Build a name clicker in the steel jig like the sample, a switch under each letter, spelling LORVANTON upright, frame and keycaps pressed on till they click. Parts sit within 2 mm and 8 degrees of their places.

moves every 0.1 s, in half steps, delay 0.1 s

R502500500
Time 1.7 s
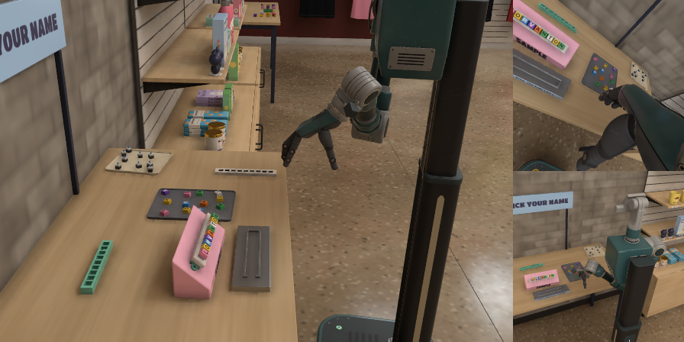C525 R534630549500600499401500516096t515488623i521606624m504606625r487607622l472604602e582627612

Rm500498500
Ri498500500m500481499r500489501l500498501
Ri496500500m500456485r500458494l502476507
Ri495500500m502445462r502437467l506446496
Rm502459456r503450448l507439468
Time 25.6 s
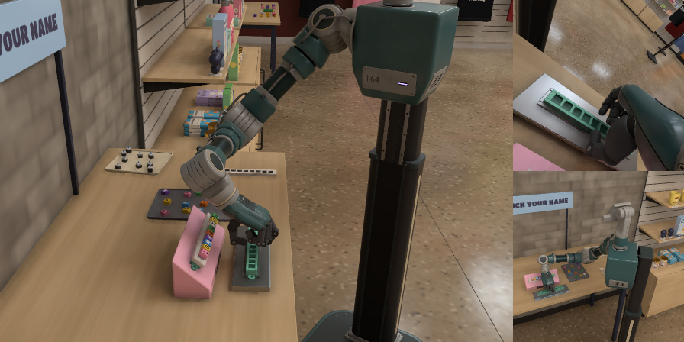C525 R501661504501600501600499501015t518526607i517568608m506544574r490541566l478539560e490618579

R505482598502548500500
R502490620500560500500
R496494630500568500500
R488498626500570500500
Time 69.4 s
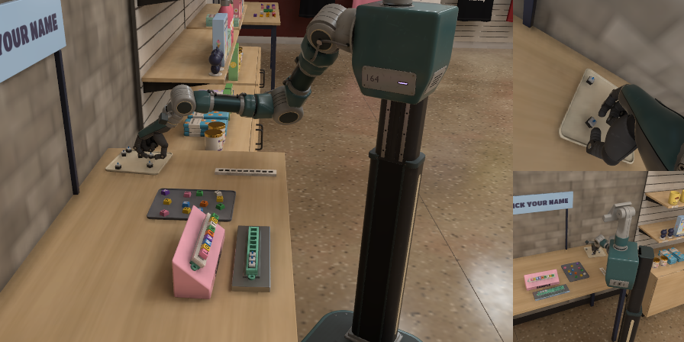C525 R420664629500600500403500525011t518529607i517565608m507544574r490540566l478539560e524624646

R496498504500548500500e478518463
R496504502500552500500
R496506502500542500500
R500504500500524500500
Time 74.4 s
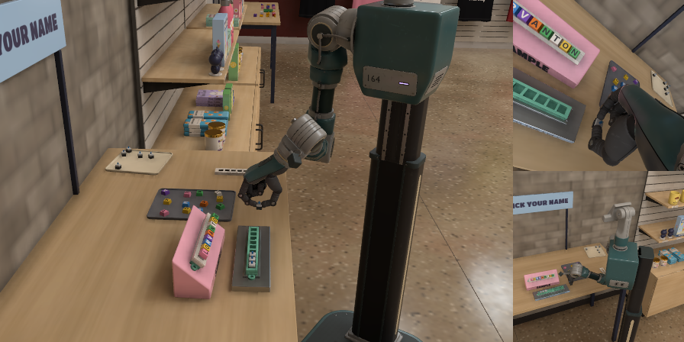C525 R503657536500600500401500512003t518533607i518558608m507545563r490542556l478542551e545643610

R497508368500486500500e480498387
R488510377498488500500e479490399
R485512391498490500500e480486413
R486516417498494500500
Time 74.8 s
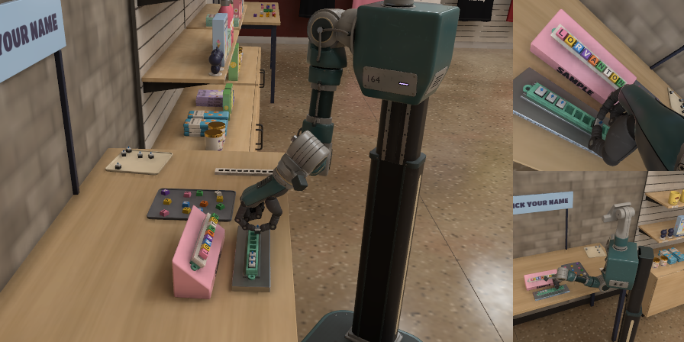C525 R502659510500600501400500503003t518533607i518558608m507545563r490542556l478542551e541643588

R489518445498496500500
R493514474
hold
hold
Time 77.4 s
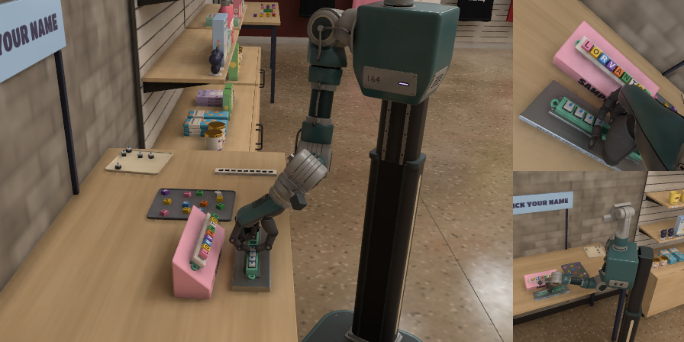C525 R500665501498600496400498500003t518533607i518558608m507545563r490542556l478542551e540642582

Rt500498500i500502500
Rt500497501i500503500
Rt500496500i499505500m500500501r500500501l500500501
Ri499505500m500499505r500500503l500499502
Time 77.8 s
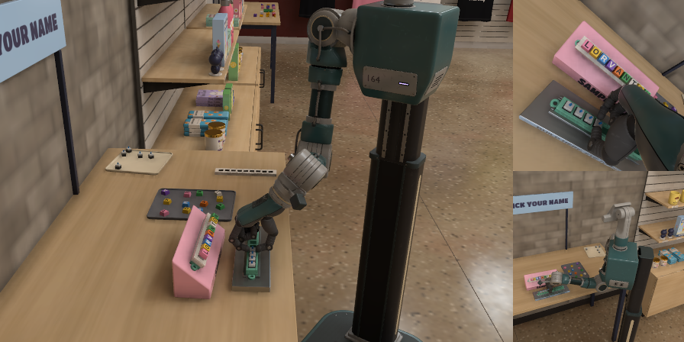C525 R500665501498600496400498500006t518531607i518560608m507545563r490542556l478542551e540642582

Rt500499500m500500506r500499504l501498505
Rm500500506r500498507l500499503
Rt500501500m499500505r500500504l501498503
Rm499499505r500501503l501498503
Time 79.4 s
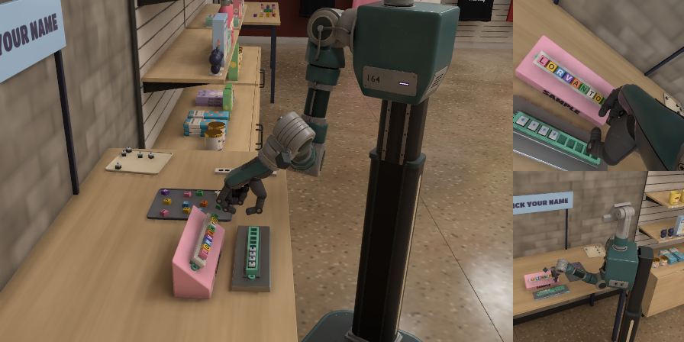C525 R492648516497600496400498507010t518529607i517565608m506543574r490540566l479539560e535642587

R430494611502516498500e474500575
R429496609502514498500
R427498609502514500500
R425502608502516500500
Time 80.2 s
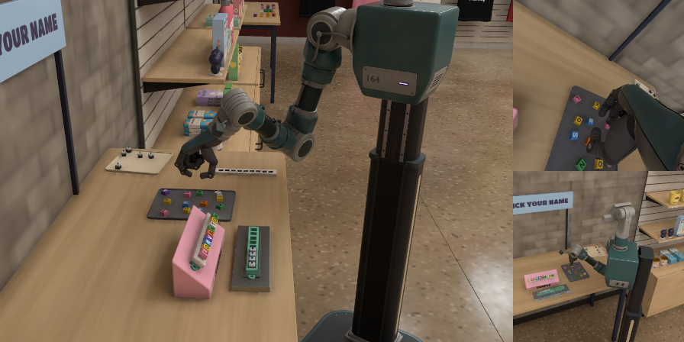C525 R461647560499600498404499527010t518529607i517565608m506543574r490540566l479539560e528640613

R417510602502516500500e482484543
R415512600502516500500e478482535
R413514598502514500500e474484531
R411514596500514500500e471482525
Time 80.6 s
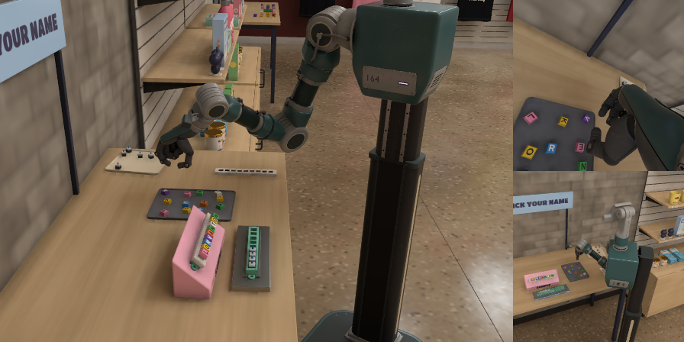C525 R444649580499600499407500537010t518529607i517565608m506543574r490540566l479539560e524636622

R411516594502516502500e465480520
R409518592502516502500e459478516
R407520592502516500500e453476512
R405522589500514500500e448472507
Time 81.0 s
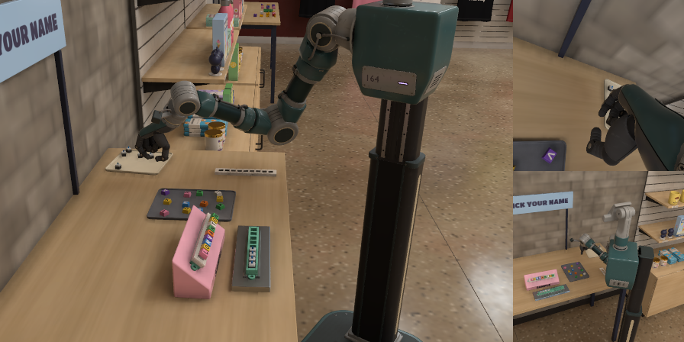C525 R426653599500600500411500546010t518529607i517565608m506543574r490540566l479539560e517633627

R404526587500514502500e442470503
R408528580502514502500e440468499
R414530572502514502500
R433532557502510500500
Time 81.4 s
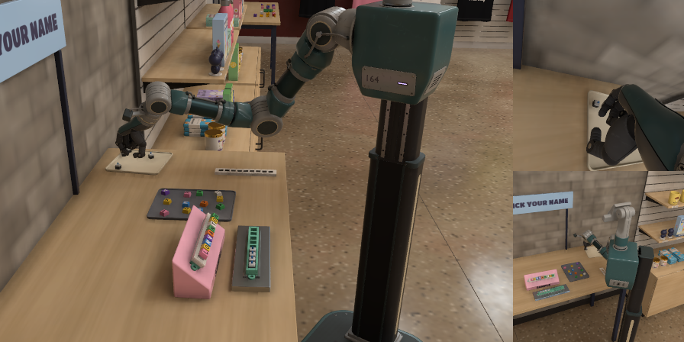C525 R407658617500600499416501554010t518529607i517565608m506543574r490540566l479539560e506627627

R454534540502506500500
R475526521502504502500
R490512507
hold
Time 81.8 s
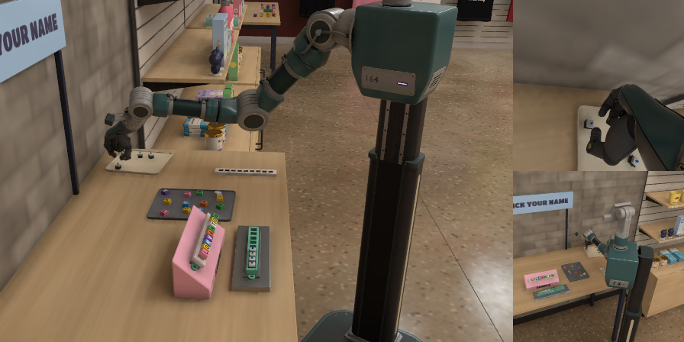C525 R396665625501600500419501559010t518529607i517565608m506543574r490540566l479539560e498622626

hold
hold
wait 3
R504498498
hold
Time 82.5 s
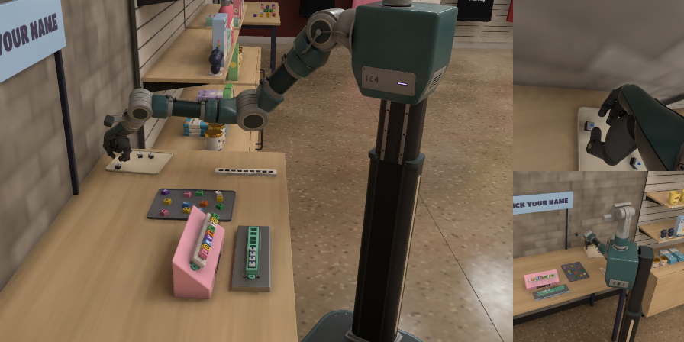C525 R395665626500600500419500559010t518529607i517565608m506543574r490540566l479539560e498622625

hold
hold
R502492500
R502488500500496500500
R502490500500474500500
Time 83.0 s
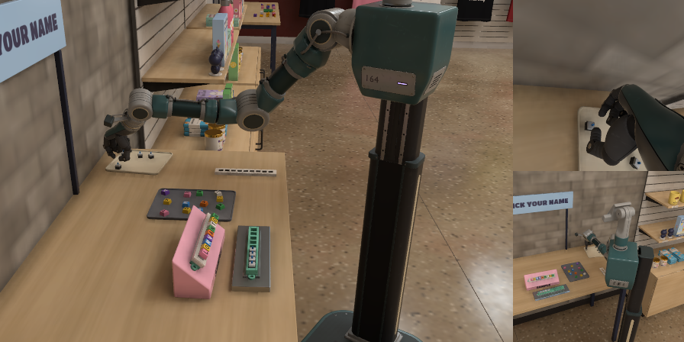C525 R395665625500600500419500559010t518529607i517565608m506543574r490540566l479539560e498622625

R504498502500452500500
R504504504500448500500
R502504502500458500500
R502502500500476500500
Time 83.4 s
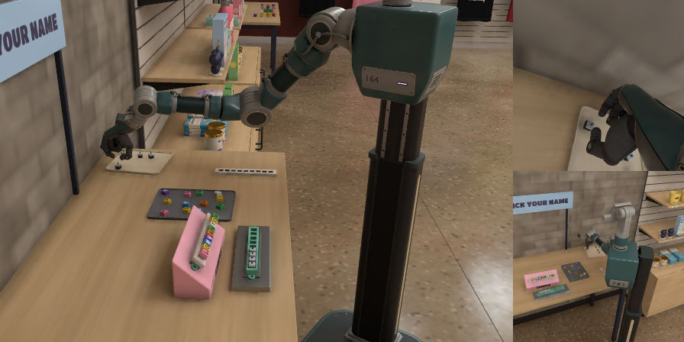C525 R395665626500600501406500534010t518529607i517565608m506543574r490540566l479539560e500621631

R502500500
hold
hold
R502514496
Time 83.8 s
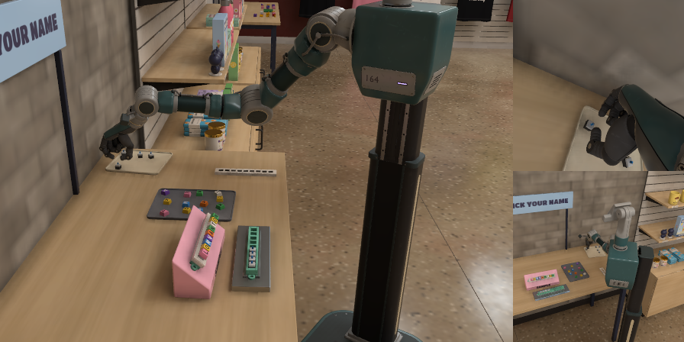C525 R395665626500600501404500527010t518529607i517565608m506543574r490540566l479539560e501620633

R500528492
R500532492500498500500
R502520498
R504510500
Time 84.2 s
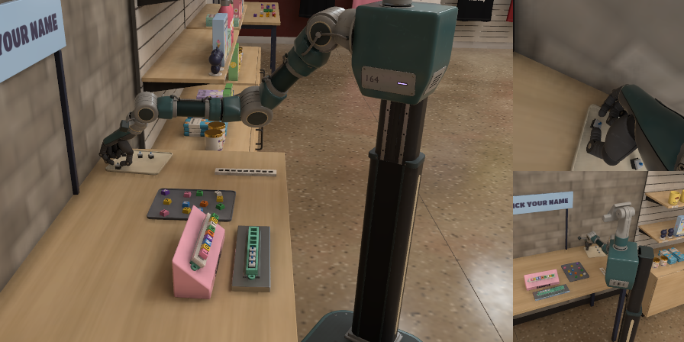C525 R395670625501600501404500527010t518529607i517565608m506543574r490540566l479539560e501621631

hold
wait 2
R502498500500502500500t500505500i501495500
hold
Ri501494500
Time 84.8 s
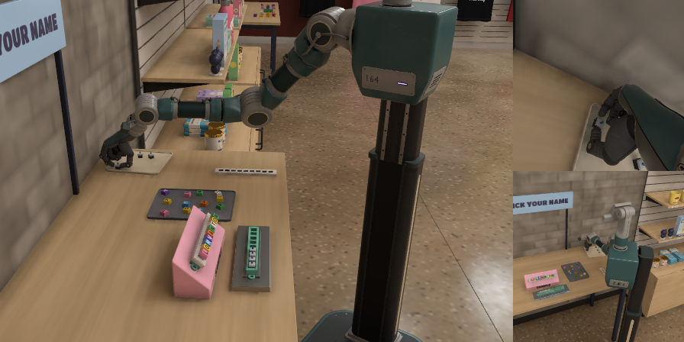C525 R395671625500600501404500527009t518530607i518564608m506543574r490540566l479539560e501622631

Ri501494500
Rt500499499i500499499
Ri500498498r500500499l500500499
Rt500502498i500497498m500500497r500500497l501500498
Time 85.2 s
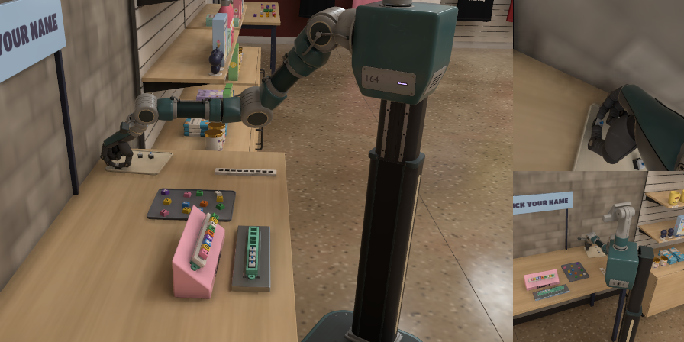C525 R395671625501600501404500527003t518533607i519559609m506544574r490540566l479539560e501621631

Rl501500497
Rt500504499i500496499m501500497r500500497
R502496500t501504498m501500497r500500497l500500497
R504480500t501505498i501495498m500500497r500500497
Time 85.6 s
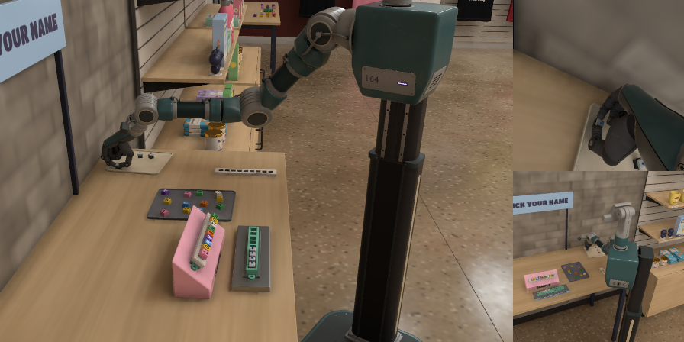C525 R395671625501600501404500527003t517533606i518558608m506544571r490540563l479539557e501622631

R508462498500498502500t501506497i501494497m500500497r500500497l501501498
R530456497t501505498i501495498m500500497r500501497l501501498
R560464495500498500500
R597472487498496498500t501506497i501494497m500500497r500501498l500501498e572522536
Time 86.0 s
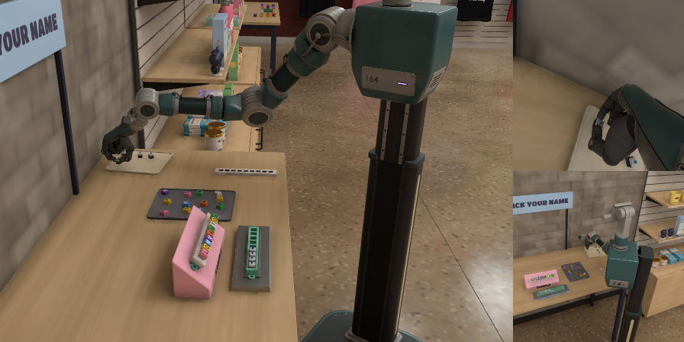C525 R397665624500600501404499527003t518533606i518558608m507544567r490540560l479540554e503622633

R619472480498494500500e590526538
R630476472500494500500
R630480466500494498500i501493497m500501498r500501498l500501499
R626480458500494498500
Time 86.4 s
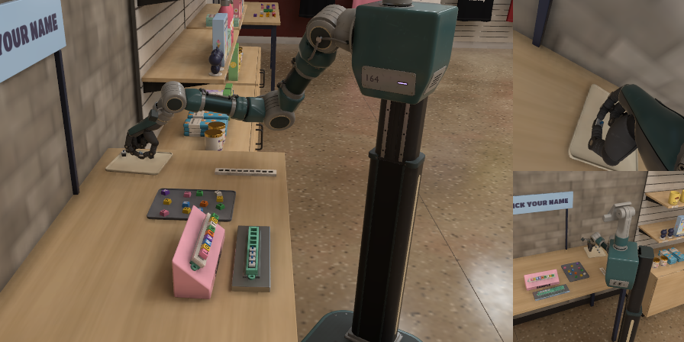C525 R418660621499600500403499524003t518533607i518558608m507544564r490541558l479541552e520627640

R625482450500494498500
R623484442500494498500
R621484436498494498500e578510498
R616484428498494498500e570508493
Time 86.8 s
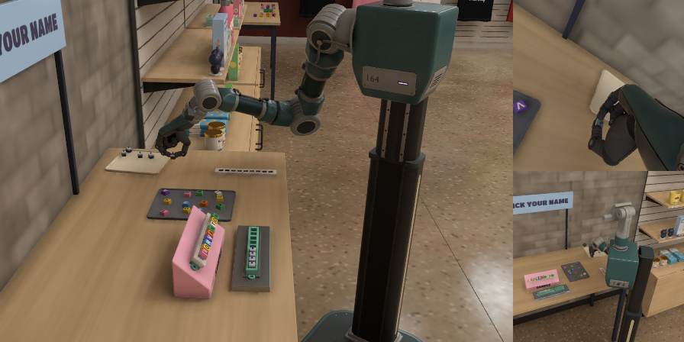C525 R442656612499600501402499520003t518533607i518558609m507545563r490542556l478542551e539631641

R610486421500494498500e554498505
R604488413500492498500e538494508
R601488409500492498500e517490515
R595490403500492498500e500500502
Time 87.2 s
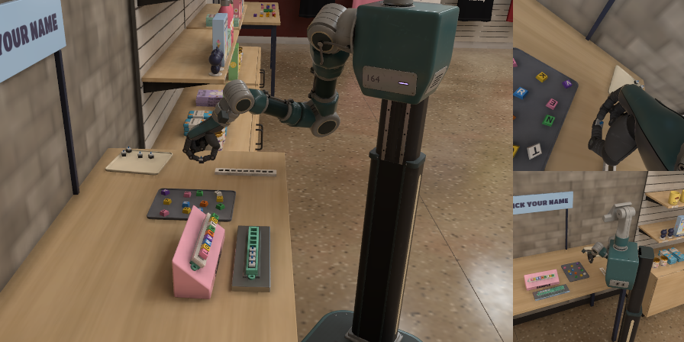C525 R464653598499600501401499516003t518533607i518558609m507545563r490542556l478542551e551631642

R589492396500494498500e493514478
R582494390500494498500e484528453
R574494383500494500500e471532442
R566494381500492500500e457534430
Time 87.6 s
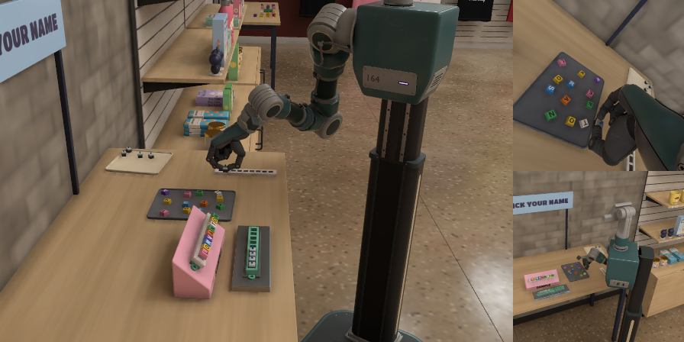C525 R482651578500600500401500512003t518533607i518558609m507545563r490542556l478542551e551633638

R558498379500492500500e464536412
R552500374500494498500e475534393
R546502370500494498500e486528383
R536506370500494498500e488522383
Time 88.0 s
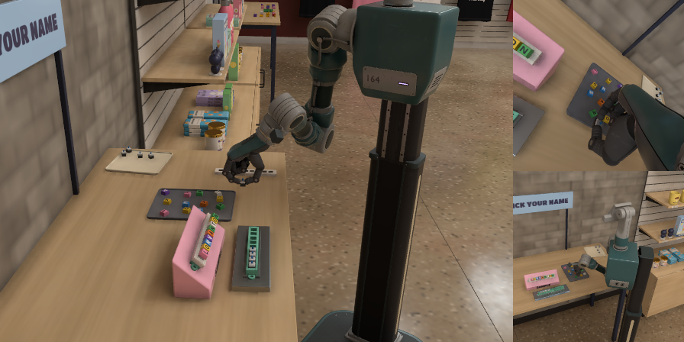C525 R494650554500600501400500508003t518533607i518558609m507545563r490542556l478542551e544640621

R528510371498494500500
R520514371498494500500
R516520373498494500500
R508528382500494500500
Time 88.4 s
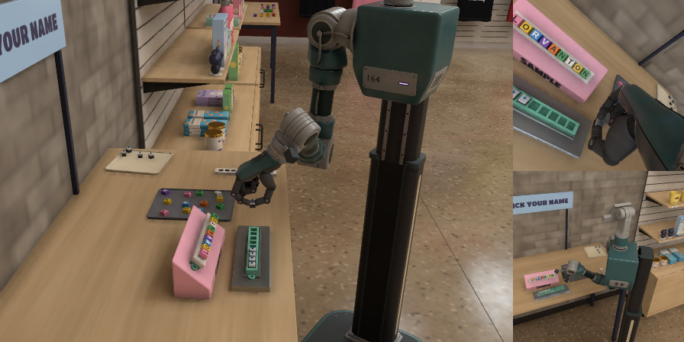C525 R500652528500600500400500504003t518533607i518558609m507545563r490542556l478542551e543643598

R503534398
R499538430e492494456
R500538460498498500500
R501526486
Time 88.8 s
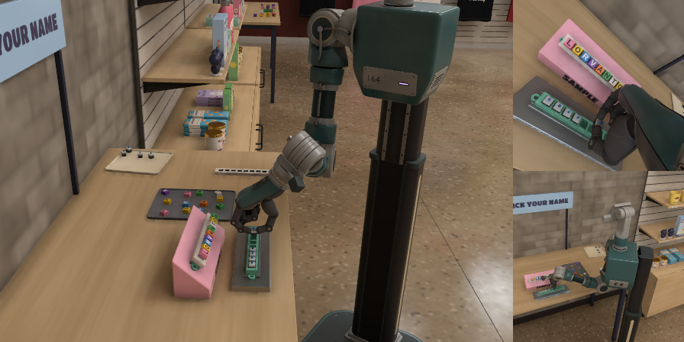C525 R500658507500600501400500501003t518533607i518558609m507545563r490542556l478542551e542642582

R500510496
hold
hold
hold
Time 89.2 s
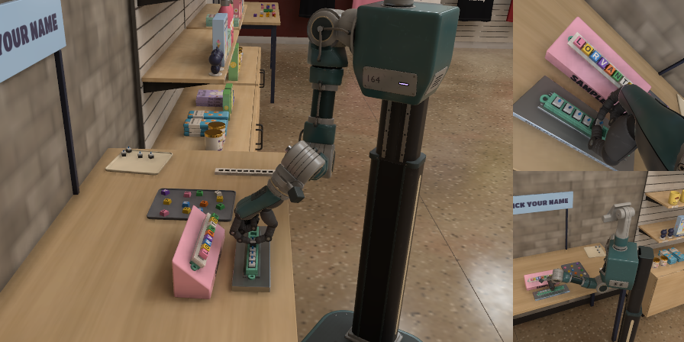C525 R500662505500600500400500500003t518533607i518558609m507545563r490542556l478542551e542642582

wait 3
R502500502498500502500
R504502502494500506500
R504502504494500506500
hold
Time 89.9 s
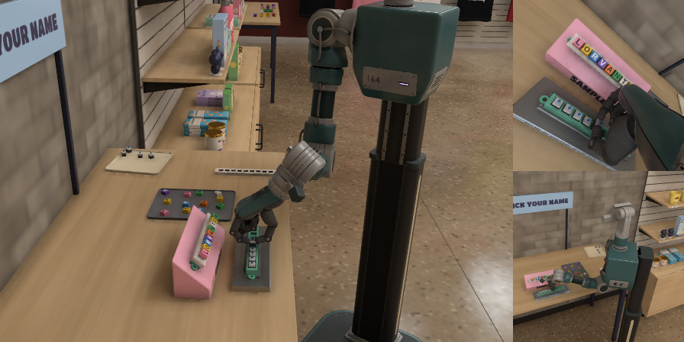C525 R500662505498600498400498500003t518533607i518558609m507545563r490542556l478542551e542642583

R502504500
R502508500
R502510500
R502510502
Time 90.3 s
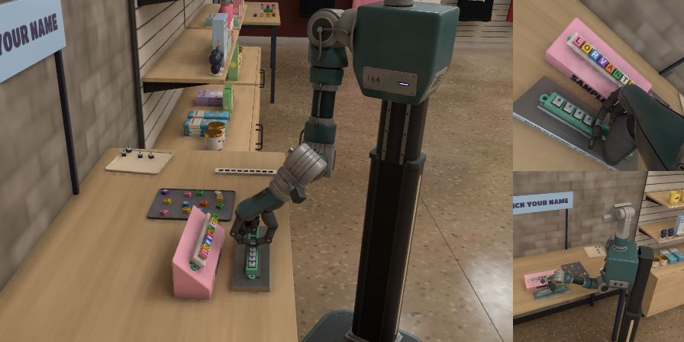C525 R500663505498600497400498500003t518533607i518558609m507545563r490542556l478542551e543642584

R502508500
hold
hold
hold
Rt500503499i501496498
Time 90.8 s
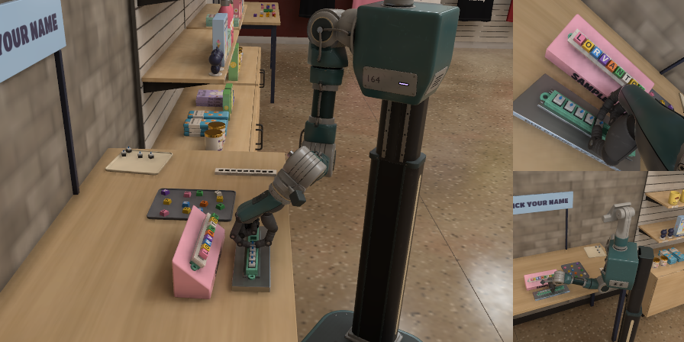C525 R500665506498600497400498500003t518533607i518558609m507545563r490542556l478542551e543643585

Rt500499500i500499500
Ri500501500
Rt500498500i500502500
Rt500497500i499503500
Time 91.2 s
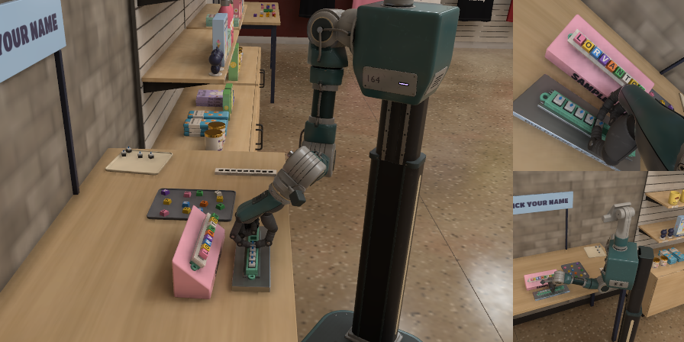C525 R500665505498600497400498500004t518532607i518558609m507545563r490542556l478542551e543643585

Rt500497500i499504500
Rt500497500i499506500m500499505r500499504l500499501
Rt500499499i500504499m500499506l500498505
Rm500500506r500499507l500499504
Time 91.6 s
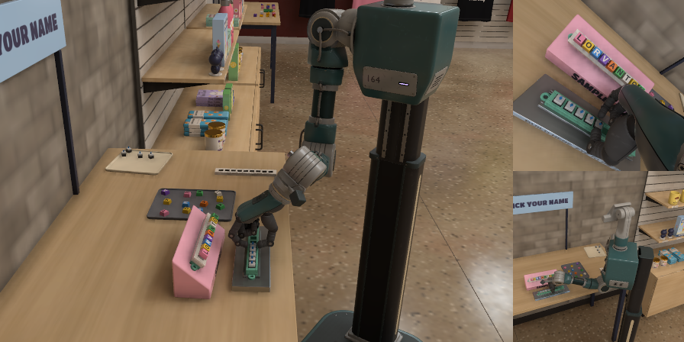C525 R500665505498600497400498500010t518529607i518564609m507544565r490541558l478541552e543643585

Rt500501500m500500506l500499503
Rm500500505r500499504l500500502
R502498502m500500504r500500502
R502496502r500500502l500500502
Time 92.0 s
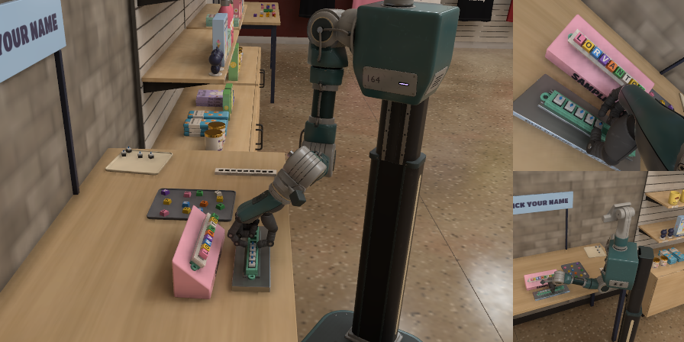C525 R500665505498600497400498500010t518529607i518565608m507544573r490540564l478540557e543643585

hold
R502480500l500500502
R502452498l501499502
R500428504500502500500
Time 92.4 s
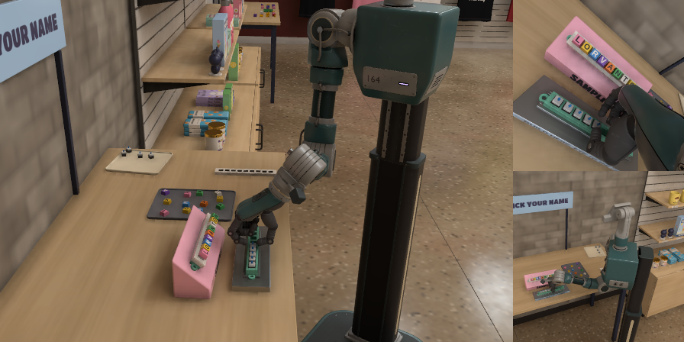C525 R500662506498600497400498500010t518529607i518565608m507544574r490540566l478540559e543642585

R493422514
R476428539500504500500e472496497
R451434570500506500500
R431446595500510500500
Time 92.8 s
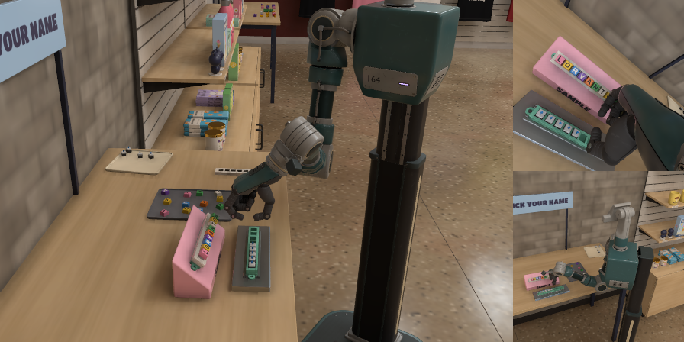C525 R496648510498600497400498502010t518529607i518565608m507544574r490540566l479539560e540642581

R425462606502510500500
R424478610502512500500
R422488610502512500500e467498568
R422494610502512500500e470496573
